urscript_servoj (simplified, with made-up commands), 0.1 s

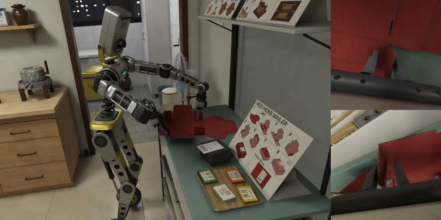R joints 67 36 -109 130 22 -86 105, 357 -103 30, 54 0 -84, 0 100 0, 35. L joints 80 6 -105 36 102 -81 30, 552 112 27, -18 0 -98, -1 100 0, 35. Torso joints 462. Base. Camera 511 -1474 754, -10 92 -39, 99 9 -6
right: servoj([1.1760, 0.6268, -1.9050, 2.2673, 0.3851, -1.5042, 1.8398])
right: rq_move(174)
left: servoj([1.3903, 0.1090, -1.8242, 0.6370, 1.7761, -1.4190, 0.5181])
left: rq_move(174)
set_torso([0.462])
set_base([0.000, 0.000, 0.0000])

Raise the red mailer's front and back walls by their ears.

right: servoj([1.1778, 0.6273, -1.9033, 2.2696, 0.3879, -1.5060, 1.8390])
right: rq_move(255)
left: rq_move(255)
set_base([0.000, 0.000, 0.0001])
